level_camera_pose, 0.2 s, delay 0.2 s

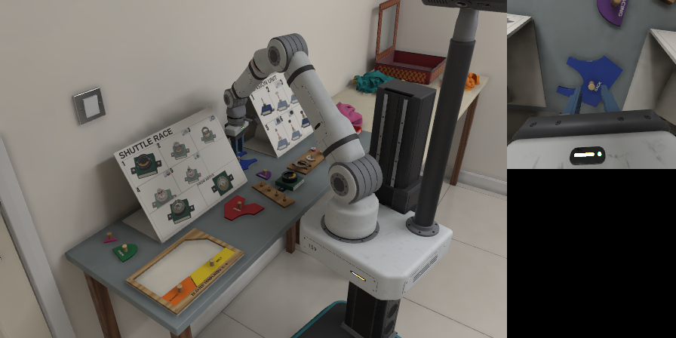R -85 794 1461, -1 100 0, -44 0 -90, 36. Base. Camera 844, -2 51 86, 100 3 0
R479698615499600500456500410036 B500500500

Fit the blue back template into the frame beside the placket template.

R479704615499600500456500410028
